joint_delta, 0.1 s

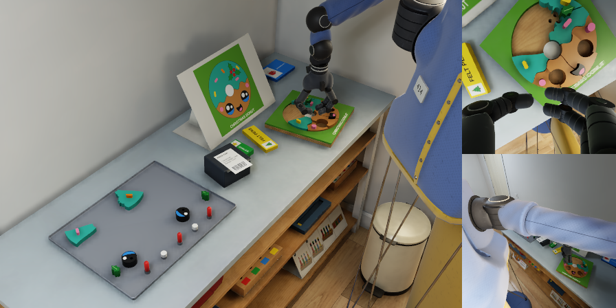R joints 91 124 -119 133 -70 -20 -86, 164 -638 109, -2 0 -100, -100 -4 2, 16, tips 0 -21 158, 15 18 160, -15 18 160. Torso joints 859. Camera 851 949 1276, -18 -76 -63, -98 22 1

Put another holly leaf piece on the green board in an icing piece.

R521430486512487499751499t500501500i500500500m500500500 T499
